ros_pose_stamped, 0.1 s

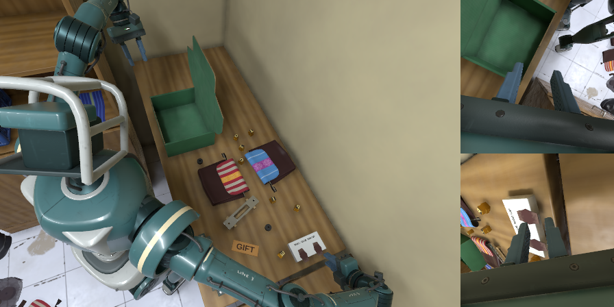R 356 -645 53, 34 51 -79, -44 -66 -61, 22. L 455 303 356, -13 -41 -90, -95 30 0, 41. Base. Camera -8 -375 965, 47 25 -85, 57 -81 8
right_pose: {position: {x: 0.3556, y: -0.6448, z: 0.0529}, orientation: {x: -0.905, y: 0.277, z: -0.094, w: 0.309}}
right_gripper: {position: 0.0225}
left_pose: {position: {x: 0.4546, y: 0.3031, z: 0.3560}, orientation: {x: 0.577, y: -0.786, z: 0.131, w: 0.178}}
left_gripper: {position: 0.0406}
base: {forward: 0.0000, left: 0.0000, turn_left: 0.000}

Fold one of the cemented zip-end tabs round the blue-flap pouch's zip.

right_pose: {position: {x: 0.3588, y: -0.6434, z: 0.0498}, orientation: {x: -0.904, y: 0.281, z: -0.095, w: 0.308}}
left_pose: {position: {x: 0.4546, y: 0.3032, z: 0.3560}, orientation: {x: 0.577, y: -0.786, z: 0.131, w: 0.178}}
base: {forward: 0.0000, left: 0.0001, turn_left: 0.000}
